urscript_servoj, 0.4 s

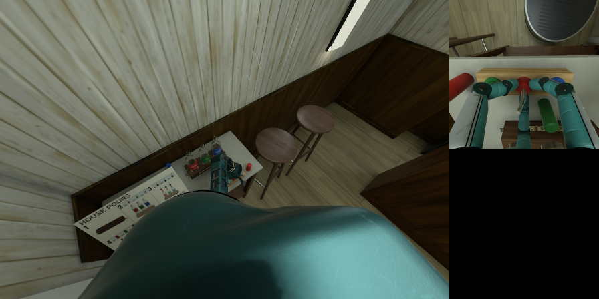R joints 24 9 75 -41 -83 -89, 372 -207 847, 0 -1 -100, 35 94 -1, 22, tips 0 -20 151, 17 10 150, -16 9 150. Torso joints 835. Base. Camera 92 -28 1715, 47 -22 -85, -41 -91 0
servoj([0.4157, 0.1628, 1.3066, -0.7072, -1.4561, -1.5464])
rq_move(217)
set_thumb([0.000, -0.020, 0.151])
set_index([0.017, 0.010, 0.150])
set_middle([-0.016, 0.009, 0.150])
set_torso([0.835])
set_base([0.000, 0.000, 0.0000])

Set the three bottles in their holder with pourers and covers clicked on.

servoj([0.4152, 0.1550, 1.3558, -0.7048, -1.4876, -1.5726])
rq_move(248)
set_thumb([0.000, -0.005, 0.144])
set_index([-0.003, -0.002, 0.139])
set_middle([0.003, -0.002, 0.139])
set_base([0.000, 0.000, 0.0001])
